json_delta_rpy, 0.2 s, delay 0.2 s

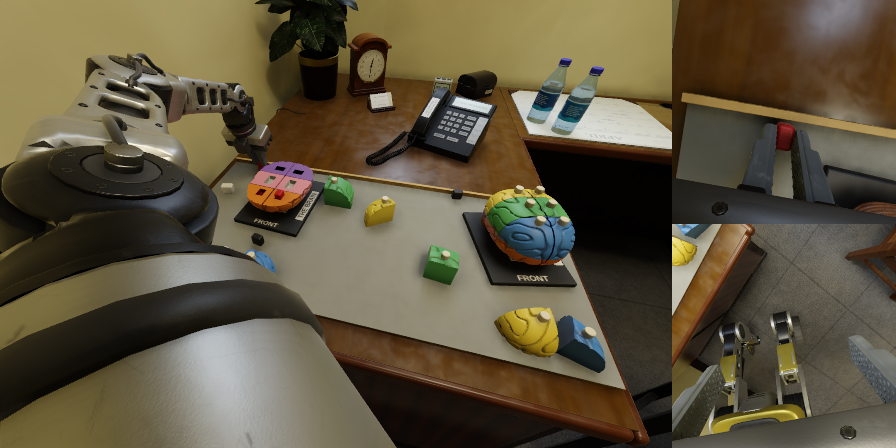R 299 -165 1103, 0 0 -100, 0 -100 0, 110. L 319 759 788, 25 19 -95, 61 -79 0, 15. Base. Head 54 45. Camera 87 66 1231, 41 58 -71, 81 -58 0

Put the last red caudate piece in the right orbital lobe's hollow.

{"left": {"position": {"x": -2.1, "y": -4.6, "z": 28.1}, "grip": 0.00}}
